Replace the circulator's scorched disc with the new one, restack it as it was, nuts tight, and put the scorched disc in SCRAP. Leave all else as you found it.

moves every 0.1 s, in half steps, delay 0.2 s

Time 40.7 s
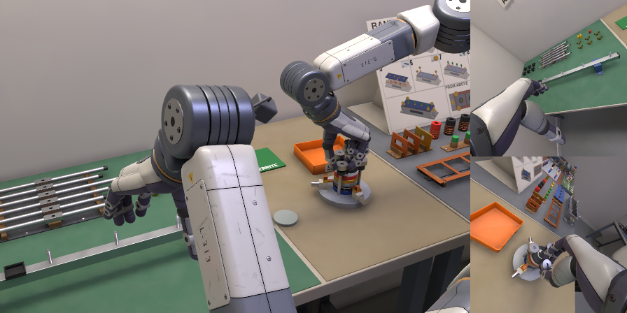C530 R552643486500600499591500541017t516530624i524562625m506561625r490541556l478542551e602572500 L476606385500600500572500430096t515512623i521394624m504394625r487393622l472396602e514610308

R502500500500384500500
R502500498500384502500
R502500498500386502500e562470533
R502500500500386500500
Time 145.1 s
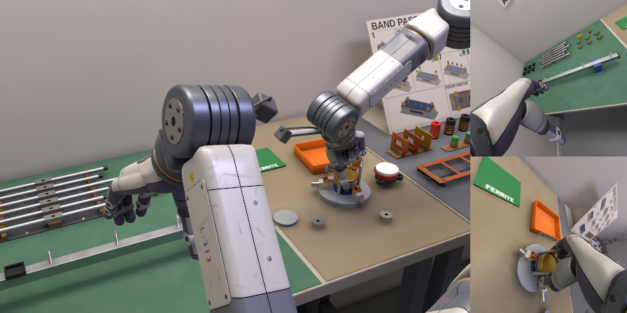C530 R556654492529596495515500599029t515516625i515576626m506544566r490540559l479540553e605571502 L476606385500600500572500430096t515512623i521394624m504394625r487393622l472396602e514610308

R500452500m500501498r499501499l500501499
R498452500
R498452500
R500450498r500501499l500501499
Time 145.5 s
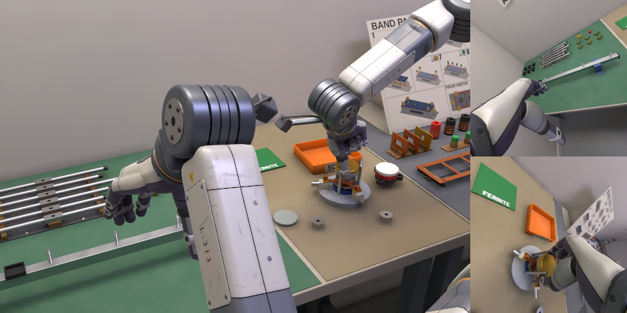C530 R556649492529596495515500599029t515516625i515576626m506544564r491541557l479540552e607567502 L476606385500600500572500430096t515512623i521394624m504394625r487393622l472396602e514610308

R504446492
R523462471e512468493
R543486446
R556518429
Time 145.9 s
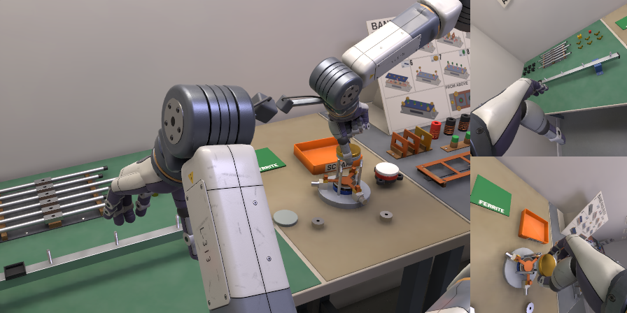C530 R556637492529596496515500599029t515516625i515575626m506545563r490542556l478542551e609562501 L476606385500600500572500430096t515512623i521394624m504394625r487393622l472396602e514610308

R558544425
R556558427
R547560436
R532554456500502500500
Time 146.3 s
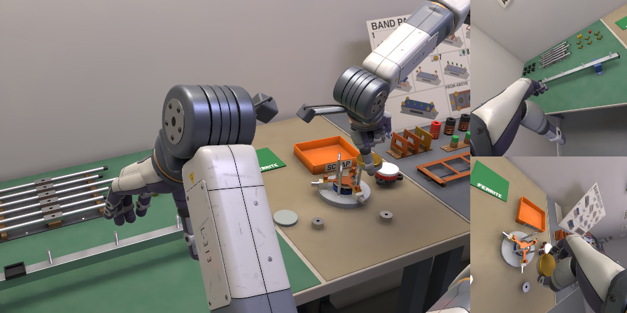C530 R566639479529596496515500599029t515516625i515575626m506545563r490542556l478542551e609560500 L476606385500600500572500430096t515512623i521394624m504394625r487393622l472396602e514610308

R517548477
R506530492
hold
hold
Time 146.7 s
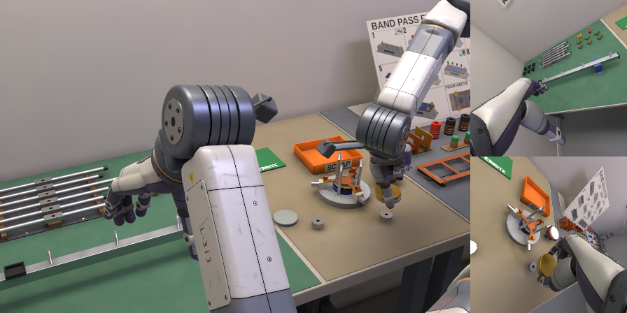C530 R573651469529596496516499599029t515516625i515575626m506545563r490542556l478542551e604565499 L476606385500600500572500430096t515512623i521394624m504394625r487393622l472396602e514610308

hold
R502514502
R504530504e494512500
R504534502498500498500
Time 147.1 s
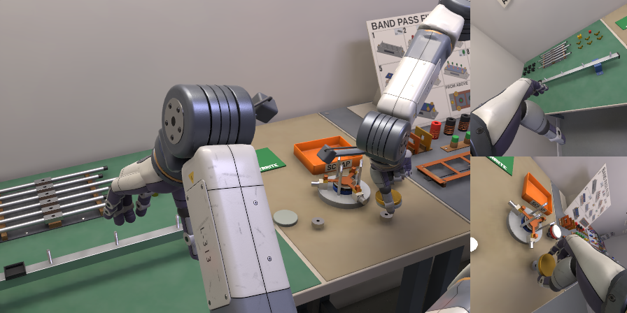C530 R573652469529596496516500599029t515516625i515575626m506545563r490542556l478542551e604566499 L476606385500600500572500430096t515512623i521394624m504394625r487393622l472396602e514610308

R502526500
R500518500500500500500
R500512500
R500506500
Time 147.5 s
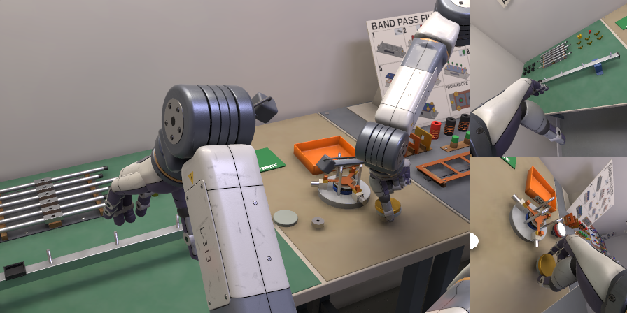C530 R574658470530595495516500599029t515516625i515575626m506545563r490542556l478542551e602569499 L476606385500600500572500430096t515512623i521394624m504394625r487393622l472396602e514610308

hold
hold
hold
Rt501506499i501494499
